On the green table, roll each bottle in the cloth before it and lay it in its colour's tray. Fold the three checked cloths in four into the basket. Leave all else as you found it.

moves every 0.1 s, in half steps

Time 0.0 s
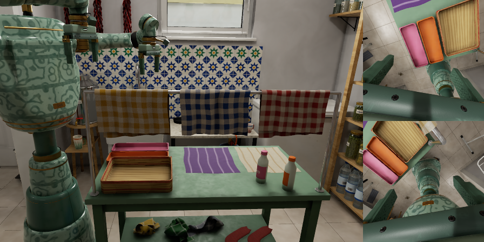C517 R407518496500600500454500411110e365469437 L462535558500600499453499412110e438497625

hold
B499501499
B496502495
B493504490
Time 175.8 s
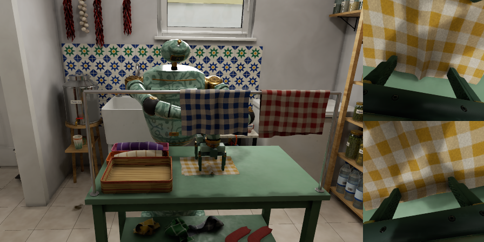C517 R535643552500600500400500495092e464577561 L537644520500600500600500505098e587592573

R500500500500500500496 L500500502500500500494
hold
R500500502500500500494 L500498500500500500494
hold
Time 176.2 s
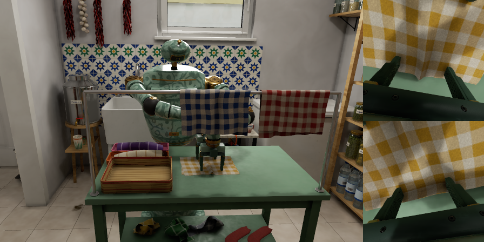C517 R535643552500600500400500495082e464577561 L537644520500600500600500505086e587592573

R500500502500500500494 L498500500500500500494
hold
R500498500500500500496 L500500502500500500494
hold
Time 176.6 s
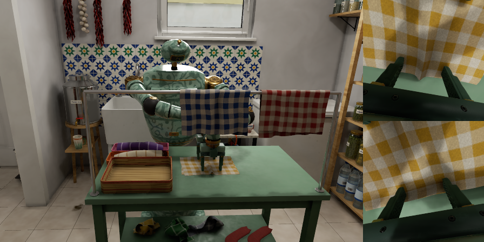C517 R535643552500600500400500495072e464577561 L537644520500600500600500505074e587592573

R500502502 L500500502
R498508502 L500506500
R498512500 L500510500
R500512500 L500512500
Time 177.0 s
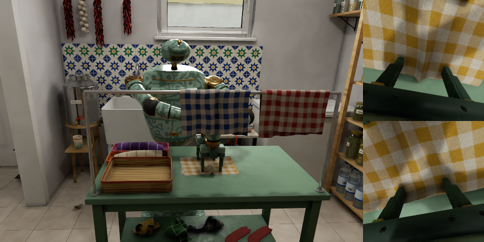C517 R535645552500600500400500495072e464578562 L537645520500600500600500505074e586593573

R500510502 L500510502
L500506502500500500497
hold
hold
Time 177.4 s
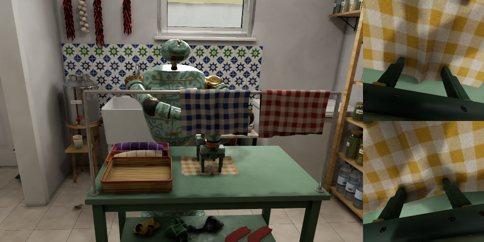C517 R535645552501600500400501495072e464578562 L537646520500600499600500505071e586594574

hold
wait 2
R500506502500500502494 L500504502502500498495
hold
hold
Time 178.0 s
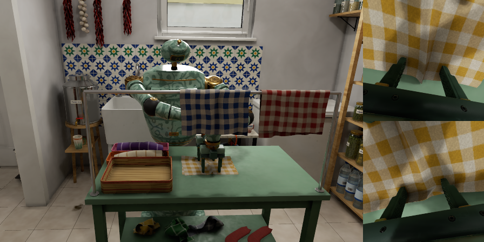C517 R535645552500600499400500495066e464578562 L537646520500600500600500505066e586593573

L502506502500500500500
R498506500502500500494 L502506502500500500494
hold
hold
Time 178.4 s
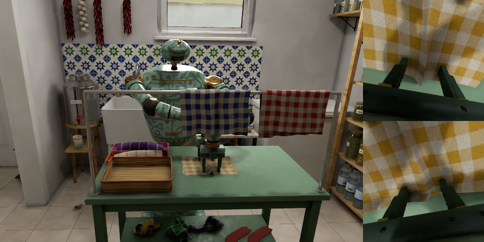C517 R535645552501600500400501495060e464578562 L537646520500600499600500505060e586594574

R500506500500500502500
R500506500500500502495 L502504502500500498495
hold
R498506500
hold
